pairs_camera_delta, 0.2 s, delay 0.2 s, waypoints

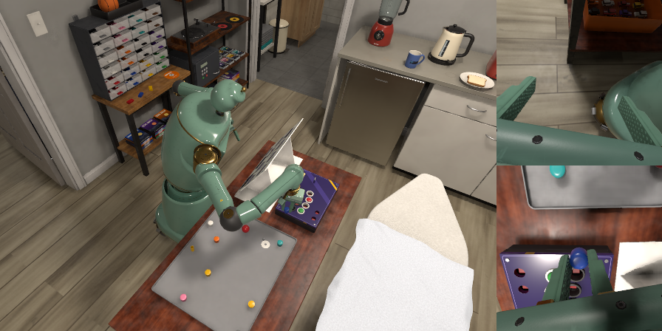R 168 185 1374, -3 71 70, -95 -23 19, 23. L -108 -145 2079, 43 87 23, -71 49 -51, 110. Base. Camera 1930, 3 -71 -71

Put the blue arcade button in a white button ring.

R: position x=+70 y=-41 z=+58 rotation rx=+0.1 ry=-0.1 rz=+0.5 grip=-23 | L: position x=-1 y=+0 z=+0 rotation rx=+0.5 ry=-0.7 rz=-0.3 | base forward=+0 left=+0 turn_left=+0.1
